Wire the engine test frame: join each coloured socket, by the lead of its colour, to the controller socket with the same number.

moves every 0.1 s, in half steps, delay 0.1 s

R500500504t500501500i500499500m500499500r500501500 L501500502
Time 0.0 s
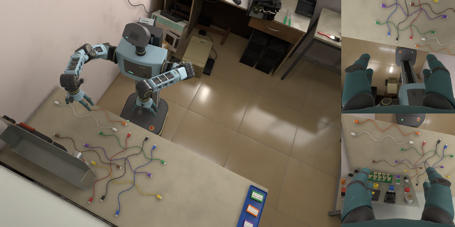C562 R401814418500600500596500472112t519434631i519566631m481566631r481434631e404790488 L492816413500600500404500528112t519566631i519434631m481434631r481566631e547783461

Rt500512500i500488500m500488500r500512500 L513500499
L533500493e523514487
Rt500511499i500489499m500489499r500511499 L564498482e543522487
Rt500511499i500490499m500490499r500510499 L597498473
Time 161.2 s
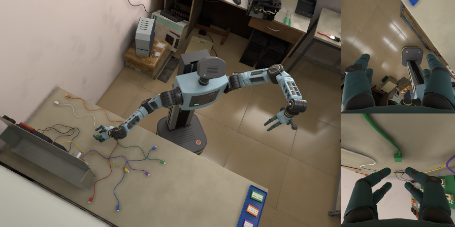C562 R408918415421559517479500402028t519478631i519522631m481522631r481478631e497897465 L684816399500600500405500467112t519566631i519434631m481434631r481566631e686790469

R490540506t500504500i500495500m500496500
R493524504t500504500i500495500m500496500r500505500
Rt500504500i500495500m500496500
Rt500504500i500495500m500496500r500504500
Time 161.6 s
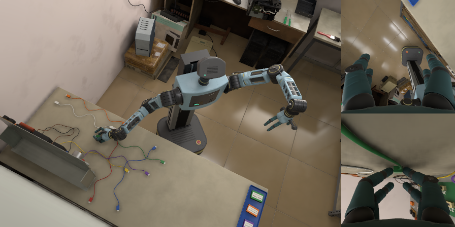C562 R407924415419557516481500402017t519483631i519516631m481517631r481484631e499898466 L684816399500600500405500467112t519566631i519434631m481434631r481566631e686790469

R499500503t500499500i500499500m500496500r500505500
Ri500500499m500496500
Rm500496500r500505500
Rm500496500r500505500
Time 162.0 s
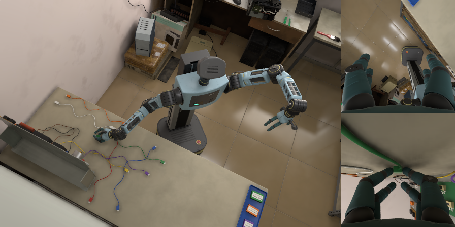C562 R407924415419557516481500402017t519483631i519516631m481513631r481489631e499898466 L685816399500600500405500467112t519566631i519434631m481434631r481566631e686790469

R501498502m500496500r500505500
Ri500501500m500496500r500505500
R501496502m500496500
R503488501m500496500
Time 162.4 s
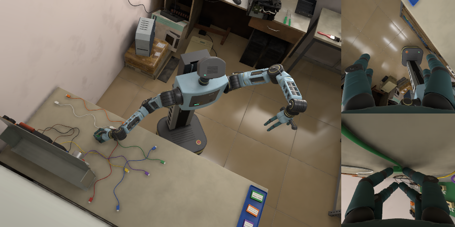C562 R407924415420557516481500402018t519483631i519517631m481508631r481494631e499898466 L684816399500600500405500467112t519566631i519434631m481434631r481566631e686790469

R504478500t500508498i500488496m500488495r500512494
R509464500t500523488i500465480m500468477r500533476
R511452499t500501500i500499500m500497499r500503499
R512450500t500500501i500499500m500490496r500510496
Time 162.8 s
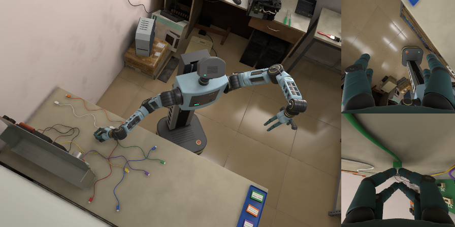C562 R408920415420557516481500402002t518490628i519508628m481506630r481496630e499898466 L684816399500600500405500467112t519566631i519434631m481434631r481566631e686790469

R511456499t500501500i500498499m500489495r500511495
R507472501t500503499i500495499m500486494r500513494
Rt500504498i500495498m500485493r500514493
Rt500500503i500503504m500498500r500501500
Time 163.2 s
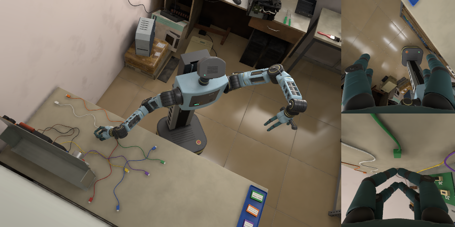C562 R409914415420557516481500402000t518491629i519506627m481506631r481495631e498897466 L684816399500600500405500467112t519566631i519434631m481434631r481566631e686790469

Rt500499503i500503504
Rt500501502i500501503
Rt500505500i500497501
R501492502498500497500t500489500i500512500m500513499r500486499
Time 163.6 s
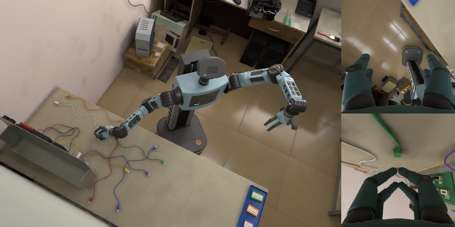C562 R409913415419557516481500402000t518491631i519508631m481507632r481494632e498897466 L684816399500600500405500467112t519566631i519434631m481434631r481566631e686790469

R504476502497502490500t500485500i500515500m500515499r500484499
R507462501497502486500
R509454500496502484500
R507460501497500486500m500503500
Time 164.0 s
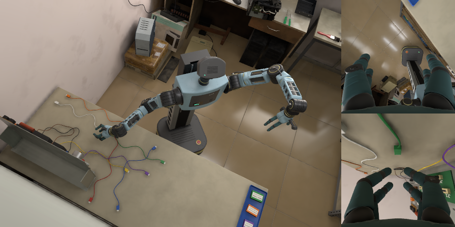C562 R410910415423562516480500402026t518478631i519521631m481520631r481480631e497897465 L684816399500600500405500467112t519566631i519434631m481434631r481566631e686790469

hold
R501490502
hold
hold
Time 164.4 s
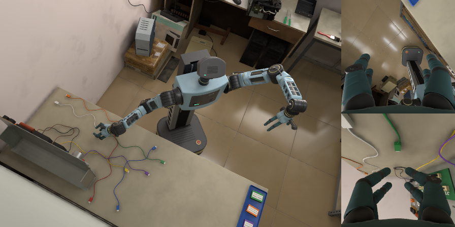C562 R411906414426566515480500402029t518477631i519522631m481522631r481478631e494896464 L684816399500600500405500467112t519566631i519434631m481434631r481566631e686790469

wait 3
R498514504
R494532506
R488556507
R485570506501500502500
